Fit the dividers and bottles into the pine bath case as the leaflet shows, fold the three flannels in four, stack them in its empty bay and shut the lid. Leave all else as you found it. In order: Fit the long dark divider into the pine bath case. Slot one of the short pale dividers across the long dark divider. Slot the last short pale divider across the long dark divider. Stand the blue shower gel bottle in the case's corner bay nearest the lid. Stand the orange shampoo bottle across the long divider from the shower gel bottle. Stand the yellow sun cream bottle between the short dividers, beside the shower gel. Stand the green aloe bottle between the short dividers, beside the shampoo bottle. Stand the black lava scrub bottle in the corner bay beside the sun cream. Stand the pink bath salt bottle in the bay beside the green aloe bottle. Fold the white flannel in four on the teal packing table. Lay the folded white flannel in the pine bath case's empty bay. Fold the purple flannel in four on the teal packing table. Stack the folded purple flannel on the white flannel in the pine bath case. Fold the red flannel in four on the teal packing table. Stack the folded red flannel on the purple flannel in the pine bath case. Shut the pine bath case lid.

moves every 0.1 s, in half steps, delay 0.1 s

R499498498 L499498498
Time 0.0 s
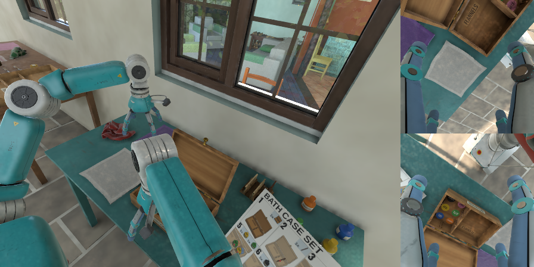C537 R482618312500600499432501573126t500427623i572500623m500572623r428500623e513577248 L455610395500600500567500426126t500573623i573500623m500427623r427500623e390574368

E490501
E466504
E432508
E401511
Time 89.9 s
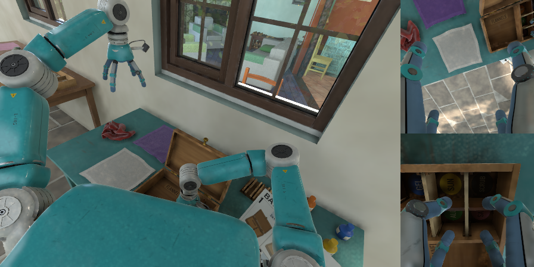C537 R502677349503600496401502485059t500464624i535500624m500536623r464500623e569600350 L437576414500600499598500479126t500573623i573500623m500427623r427500623e396555364

R508410497502514499500
R509408497503516501500
R511408496501518502500e521440482
R514406497501520502500
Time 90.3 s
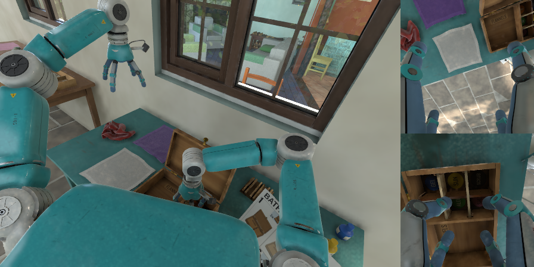C537 R504659349502600497400502495059t500464624i536500624m500536623r464500623e573588348 L437576414500600499598500479126t500573623i573500623m500427623r427500623e396555364

R512408498503520501500
R514410497502520499500
R514414497502520499500
R520422497503522501500
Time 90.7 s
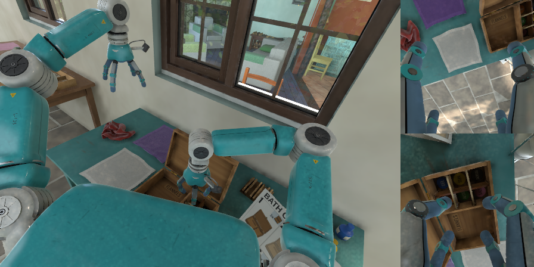C537 R506640349501600499400501510059t500464624i536500624m500536623r464500623e578576343 L437576414500600499598500479126t500573623i573500623m500427623r427500623e396555364

R527432499501524502500
R536448500500526500500
R546462503500530500500e539476465
R552474503500532500500
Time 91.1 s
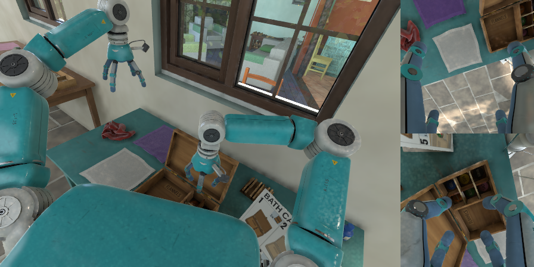C537 R512625349500600499404500527059t500464624i536500624m500536623r464500623e584569337 L437576414500600499598500479126t500573623i573500623m500427623r427500623e396555364

R556480502500532500500
R558482503500532500500
R558482503500532500500
R558484503500534500500
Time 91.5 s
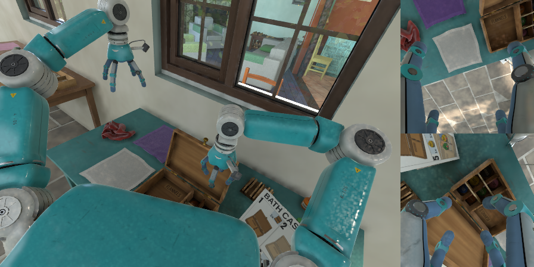C537 R524621350500600499413500549059t500464624i536500624m500536623r464500623e594566329 L437576414500600499598500479126t500573623i573500623m500427623r427500623e396555364

R558484503499534498500
R558482503499532498500
R556482504500532500500
R556482504500532500500
